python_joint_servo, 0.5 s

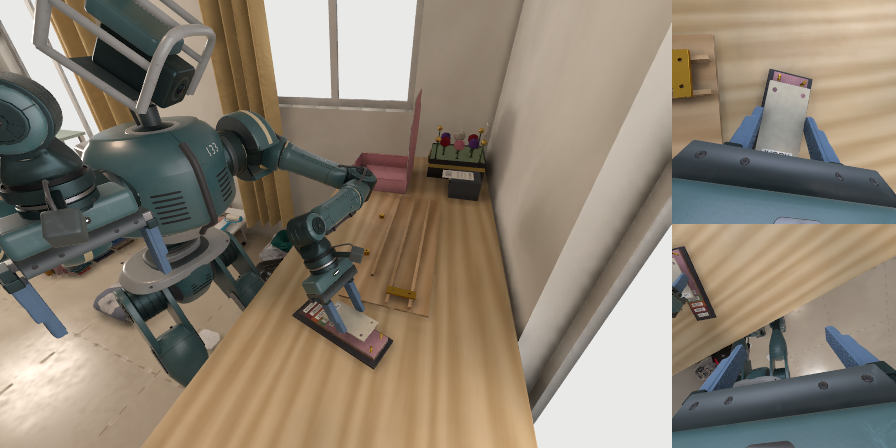R joints 122 61 -85 120 -58 109 -114, 321 -241 304, 0 0 -100, 0 -100 0, 110. L joints 66 29 -79 115 -139 91 78, 470 61 56, 51 -3 -86, -5 -100 0, 57. Torso joints 336. Base. Camera 699 -300 563, -49 68 -54, 82 57 -3
right.servo_j([2.136, 1.058, -1.485, 2.101, -1.014, 1.908, -1.989])
right.gripper.move(0.110)
left.servo_j([1.160, 0.501, -1.383, 2.007, -2.430, 1.596, 1.358])
left.gripper.move(0.057)
torso.move(0.336)
base.move(0.000, 0.000, 0.000)

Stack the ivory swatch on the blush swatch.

left.servo_j([1.162, 0.479, -1.383, 1.906, -2.428, 1.534, 1.297])
left.gripper.move(0.050)
